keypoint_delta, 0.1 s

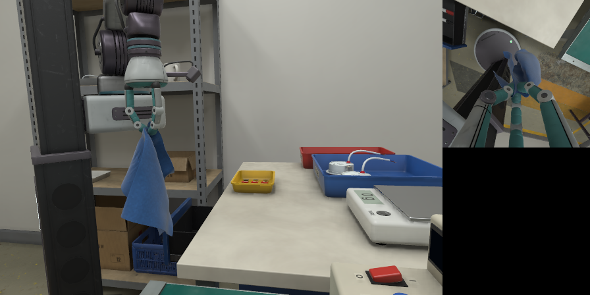R -134 39 545, 0 100 0, -32 0 -95, 0, tips 0 -5 123, 7 4 123, -5 3 122. Camera 987, 0 14 99, 100 3 0

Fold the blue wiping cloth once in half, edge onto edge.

R500501500521500541480500461t500529476i465481463m533482463
